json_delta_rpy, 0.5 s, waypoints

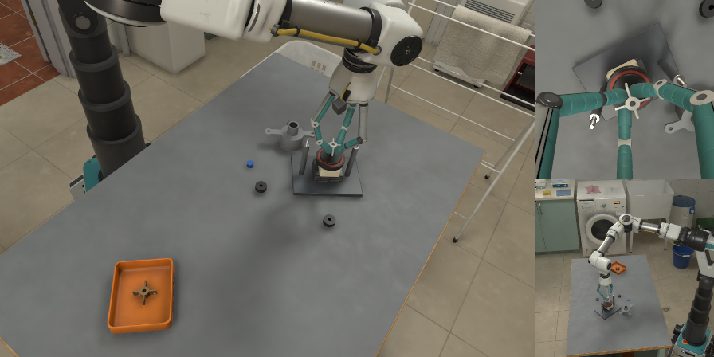R 437 -560 102, 0 0 -100, -24 97 0, 7, tips 0 -3 198, 11 6 199, -12 7 199. Base. Camera 64 -1062 706, 27 59 -76, 94 -34 7

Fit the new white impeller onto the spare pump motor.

{"arm": {"position": {"x": -5.0, "y": 0.3, "z": -4.5}, "rotation": {"roll": 0.1, "pitch": 0.1, "yaw": -32.1}, "grip": 0.00, "thumb": {"thumb_x": 0.0, "thumb_y": 2.7, "thumb_z": -0.9}, "index": {"index_x": -14.1, "index_y": -2.2, "index_z": -5.2}, "middle": {"middle_x": 14.2, "middle_y": -5.2, "middle_z": -5.1}}, "base": {"forward": 0.1, "left": -0.1, "turn_left": 0.0}}
